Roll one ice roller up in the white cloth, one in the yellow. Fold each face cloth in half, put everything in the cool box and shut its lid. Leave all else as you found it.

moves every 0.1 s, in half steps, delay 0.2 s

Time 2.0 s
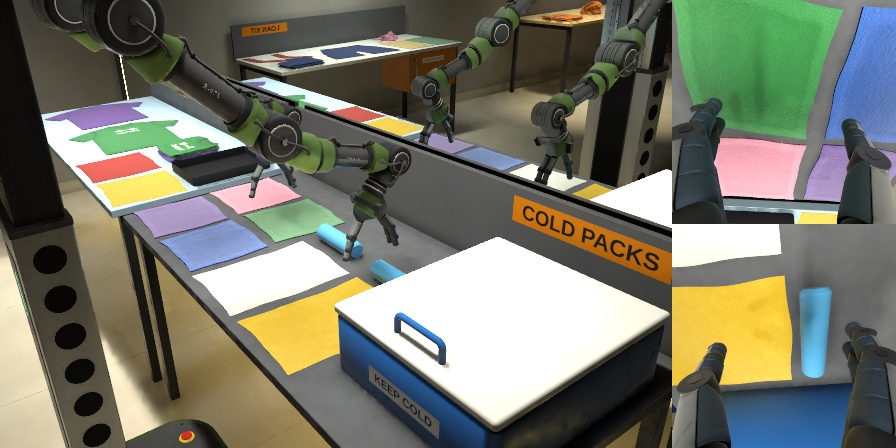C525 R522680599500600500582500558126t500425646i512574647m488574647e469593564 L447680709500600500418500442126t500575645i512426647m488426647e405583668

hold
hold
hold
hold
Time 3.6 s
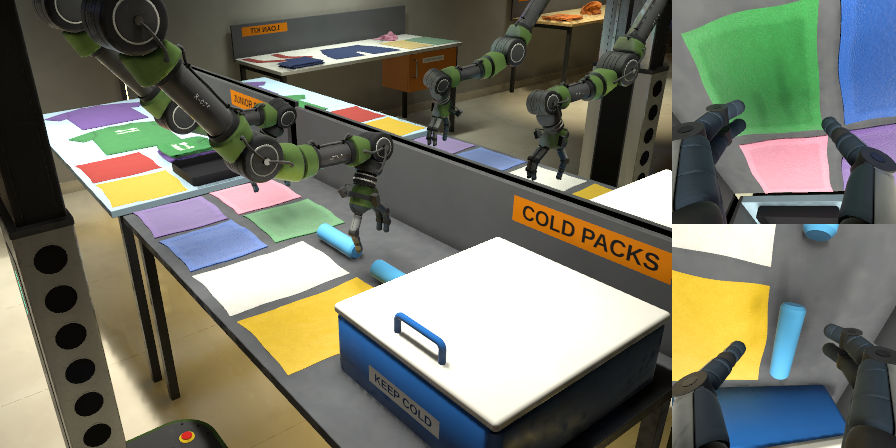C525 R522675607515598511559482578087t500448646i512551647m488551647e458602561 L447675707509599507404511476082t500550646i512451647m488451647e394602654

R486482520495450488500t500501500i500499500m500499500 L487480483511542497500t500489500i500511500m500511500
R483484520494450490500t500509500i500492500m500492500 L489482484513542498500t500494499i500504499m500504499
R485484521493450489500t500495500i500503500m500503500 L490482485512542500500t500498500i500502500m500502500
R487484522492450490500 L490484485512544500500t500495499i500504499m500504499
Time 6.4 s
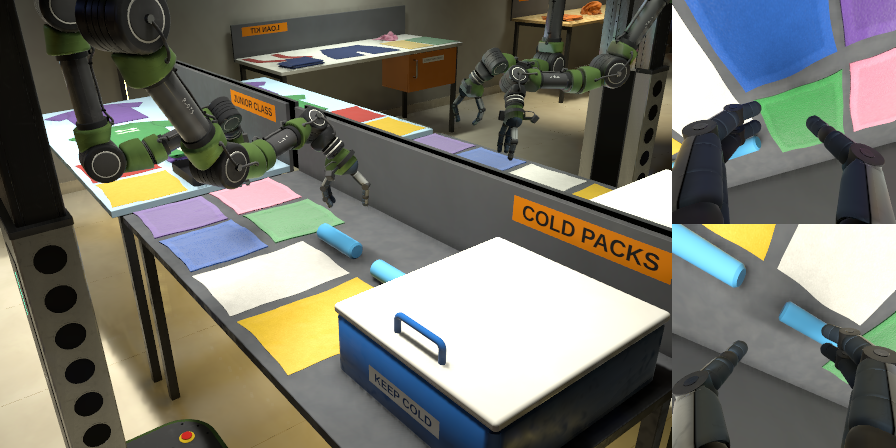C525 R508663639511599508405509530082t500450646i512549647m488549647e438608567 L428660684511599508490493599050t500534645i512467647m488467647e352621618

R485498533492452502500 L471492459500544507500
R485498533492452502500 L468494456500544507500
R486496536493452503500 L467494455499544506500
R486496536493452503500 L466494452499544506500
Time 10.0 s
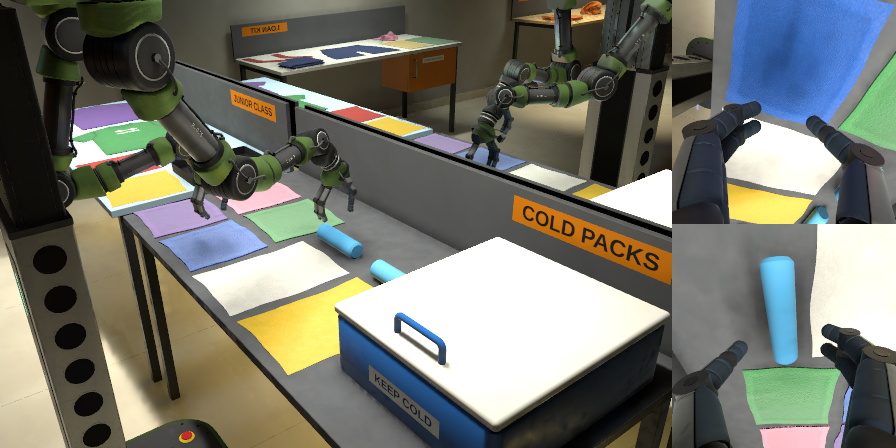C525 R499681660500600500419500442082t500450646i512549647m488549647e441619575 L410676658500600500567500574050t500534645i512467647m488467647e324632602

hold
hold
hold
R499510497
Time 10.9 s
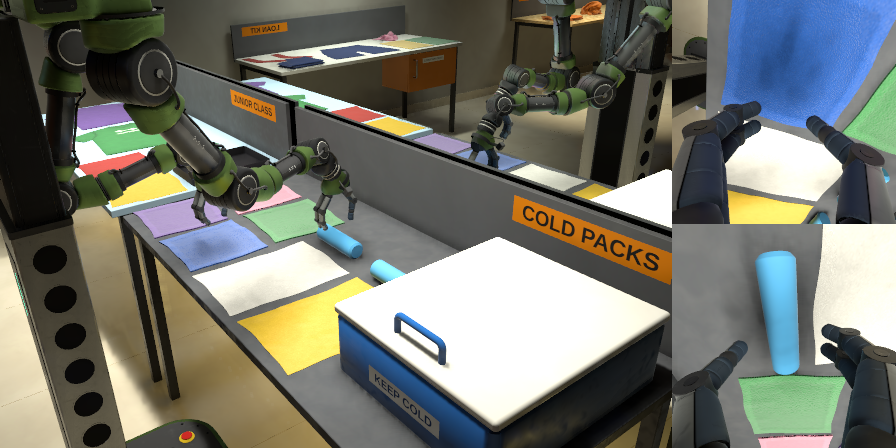C525 R499688660500600500419500442082t500450646i512549647m488549647e441625575 L410680658500600500567500574050t500534645i512467647m488467647e324639602

R502552497
R502550497
R502546497
R500538496500498500500
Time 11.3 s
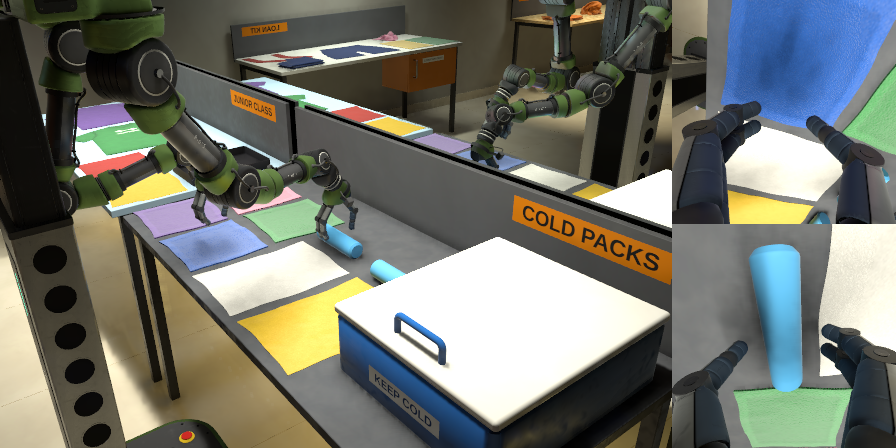C525 R500696659500600500419500442082t500450646i512549647m488549647e442624576 L410680658500600500567500574050t500534645i512467647m488467647e324639602

R500526496
hold
hold
hold
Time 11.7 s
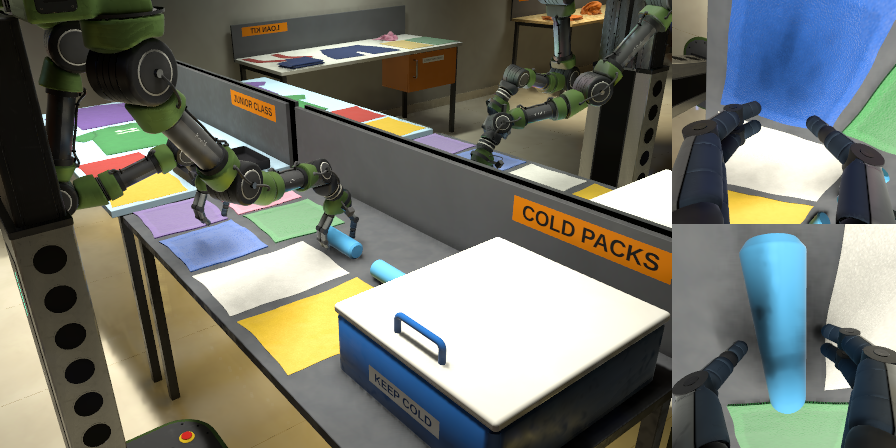C525 R500703659500600500419499442082t500450646i512549647m488549647e443623577 L410680658500600500567500574050t500534645i512467647m488467647e324639602

hold
hold
hold
R500498500
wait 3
Rt500503500i500496500m500496500
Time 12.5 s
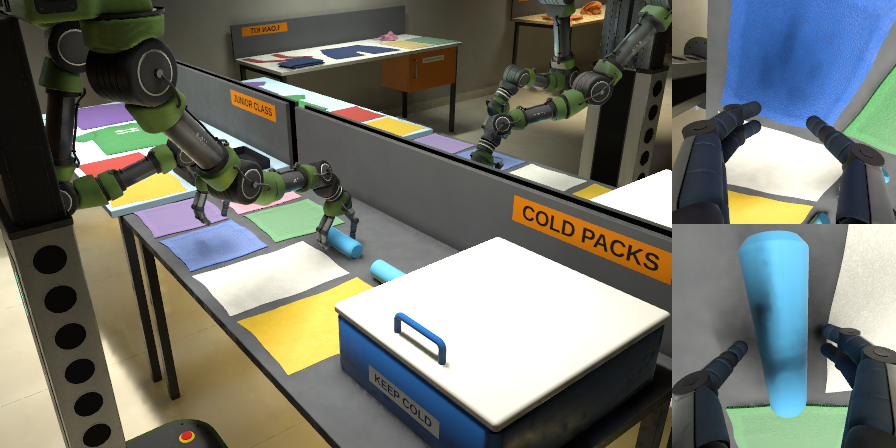C525 R500703659500600500419500441082t500450646i512549647m488549647e444623578 L410680658500600500567500574050t500534645i512467647m488467647e324639602

Rt500511500i500489500m500489500
Ri500489500m500489500
Rt500511500i500488500m500488500
Rt500512500i500488500m500488500
Rt500502499i500498499m500498499
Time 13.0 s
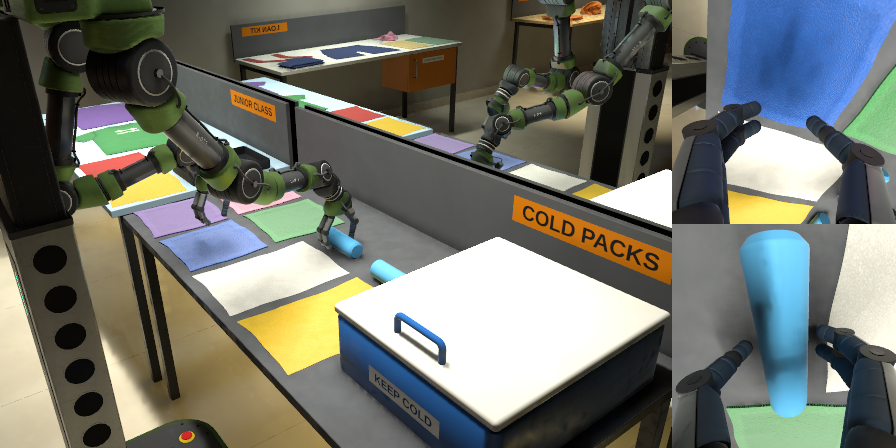C525 R500703659500600500419500441066t500458646i512541647m488541647e444623578 L410680658500600500567500574050t500534645i512467647m488467647e324639602

Rt500511497i500492498m500492498
Rt500502500i500499500m500498500
Rt500512498i500491499m500491499
Rt500520495i500484497m500484497
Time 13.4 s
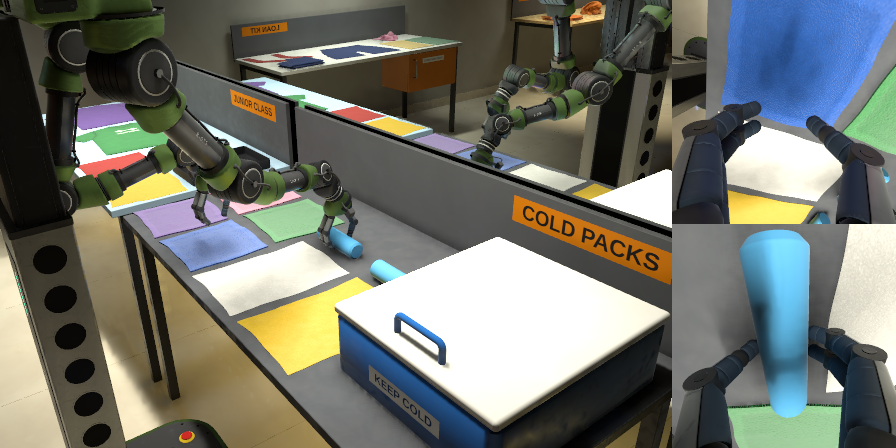C525 R500703659500600500419500441051t500465645i512533646m488533646e444623578 L410680658500600500567500574050t500534645i512467647m488467647e324639602

Rt500527491i500479495m500479495
Rt500525492m500480495
hold
R499498497t500522493i500481495m500481495
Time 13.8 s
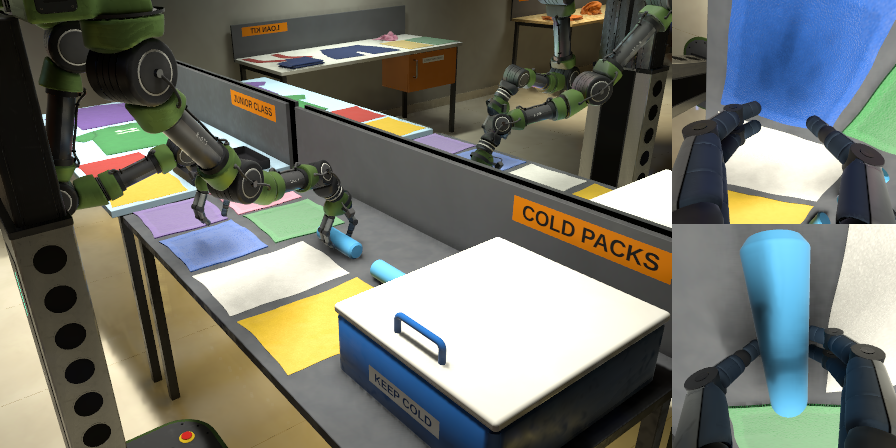C525 R500703659500600500419500441046t500468645i512532646m488531646e444623578 L410680658500600500567500574050t500534645i512467647m488467647e324639602

hold
Rt500521494m500482496
Ri500482496
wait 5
R498484496501500498500
R495468492
R492454490
R488450488
R481458484
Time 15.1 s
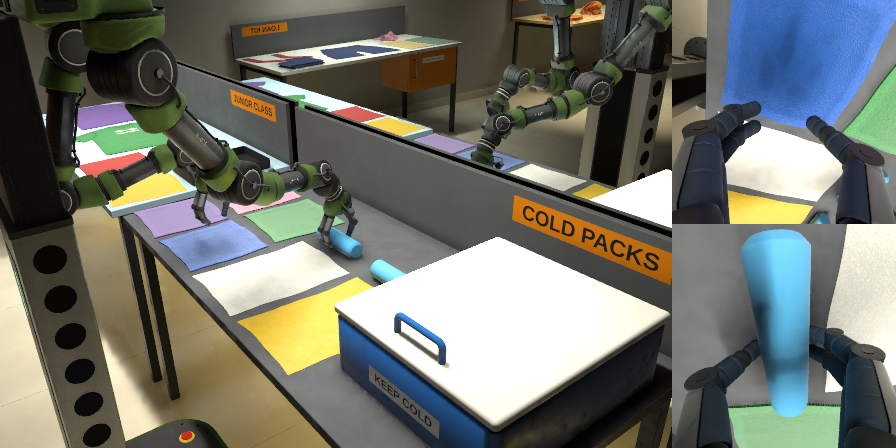C525 R500702659500600500419500441046t500469645i512532647m488532647e443624577 L410680658500600500567500574050t500534645i512467647m488467647e324639602

R476468481500502500500
R467476473
R460480465t500520495
R451484457
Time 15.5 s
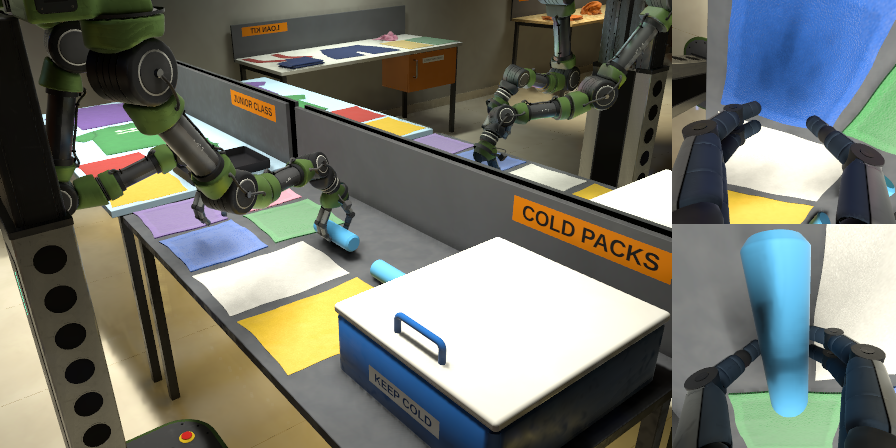C525 R498696657501600500419501442046t500469645i512532647m488532647e440627573 L410680658500600500567500574050t500534645i512467647m488467647e324639602

R441486451
R435488445
R430490442
R429492439
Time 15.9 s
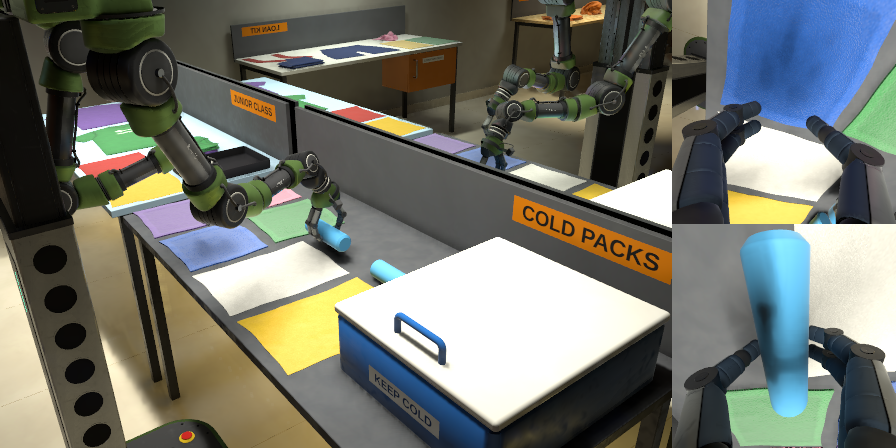C525 R491693651501600500418501442046t500468645i512531647m488531647e434633565 L410680658500600500567500574050t500534645i512467647m488467647e324639602

R428494441
R431496440
R432498443
R432500443
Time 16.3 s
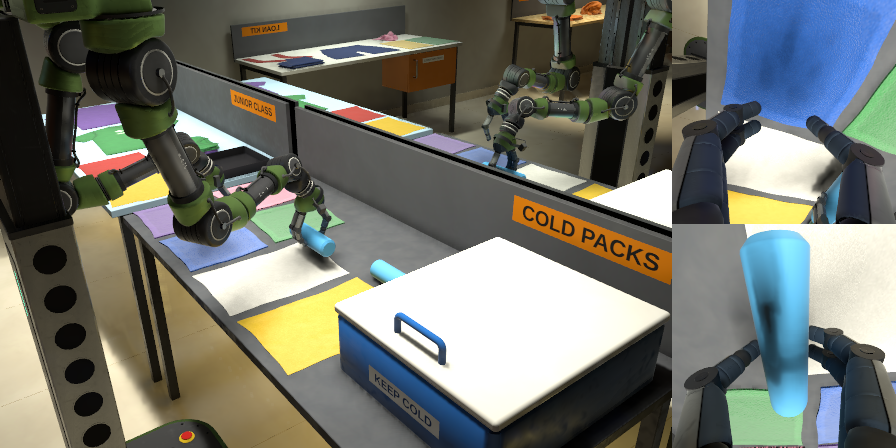C525 R480692642501600500418501442046t500468645i512531647m488531647e427639554 L410680658500600500567500574050t500534645i512467647m488467647e324639602

R432502443
R432504443t500519495i500483496m500484496
R435504445
R437506449
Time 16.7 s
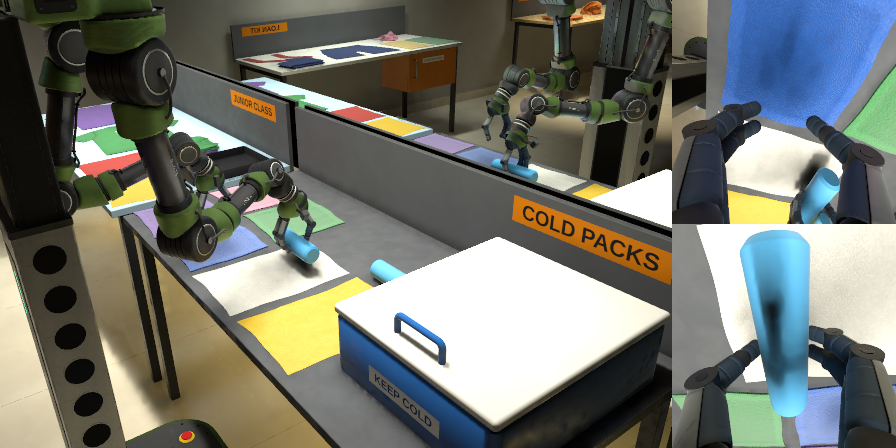C525 R469693633501600500418501442046t500468645i512531647m488531647e420642544 L410680658500600500567500574050t500534645i512467647m488467647e324639602

R443508455
R449510460
R456510465
R462514470
